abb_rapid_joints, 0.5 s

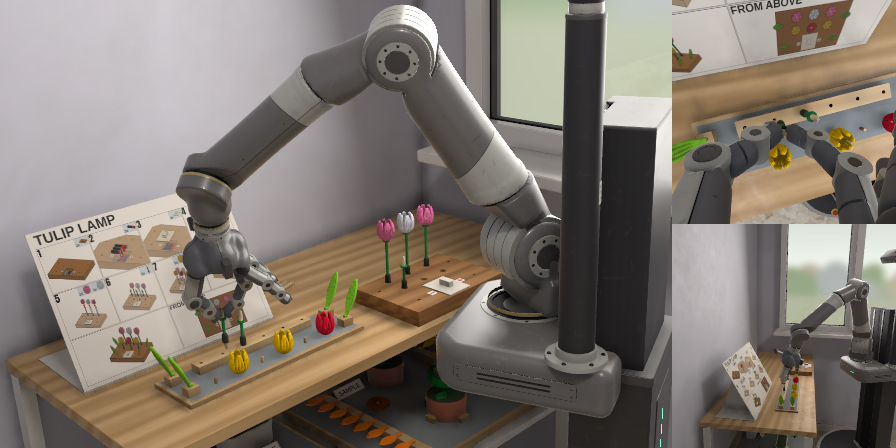R joints -48 26 -32 107 -19 52 134, 587 119 916, 18 -25 -95, -59 -80 10, 1, tips 0 -13 175, 30 113 166, 0 11 177, -30 114 166. Torso joints 676. Base. Camera -342 1381 1608, 45 -83 -33, -89 -46 -6
MoveAbsJ [-48.0,26.1,-32.4,107.4,-18.8,52.4,134.3], vmax, fine, tool0;
g_MoveTo 1.3;
Set_thumb [0.0,-13.4,175.1];
Set_index [30.3,113.1,166.5];
Set_middle [0.0,11.2,177.3];
Set_ring [-30.3,113.5,165.9];
Set_torso [675.8];
Set_base [0.0,0.0,0.0];

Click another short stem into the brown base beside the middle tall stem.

MoveAbsJ [-50.5,10.0,-38.8,122.8,-28.1,50.9,135.1], vmax, fine, tool0;
g_MoveTo 0.5;
Set_thumb [0.0,-4.0,171.0];
Set_index [30.3,101.4,173.9];
Set_middle [0.0,-4.2,170.3];
Set_ring [-30.3,99.1,175.1];
Set_base [-0.1,0.0,0.0];
